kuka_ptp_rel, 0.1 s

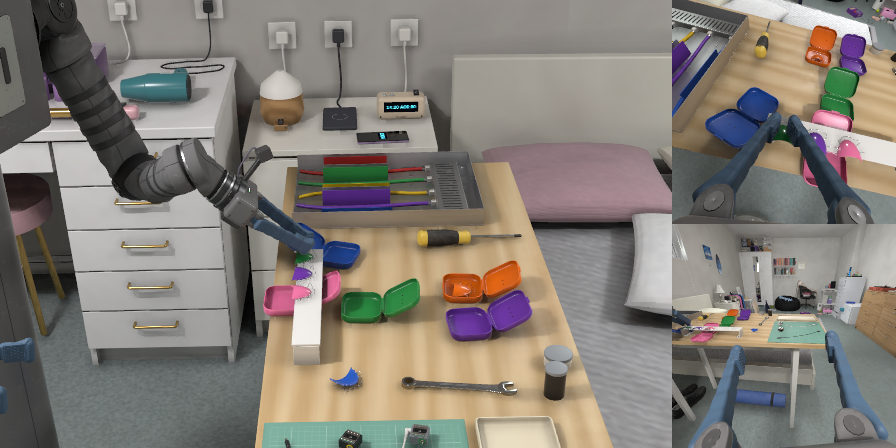R joints -31 25 34 120 120 -49 116, 439 -402 947, 90 42 -7, 43 -89 17, 124. L joints 16 11 -32 113 13 -114 -89, 578 198 854, 68 35 -64, 46 -89 0, 10. Camera 1228 -1167 1695, -35 81 -47, 92 38 -3

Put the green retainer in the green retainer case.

L: PTP_REL {A1 -0.18, A2 0.14, A3 -0.13, A4 -0.08, A5 -0.19, A6 0.30, A7 0.11}
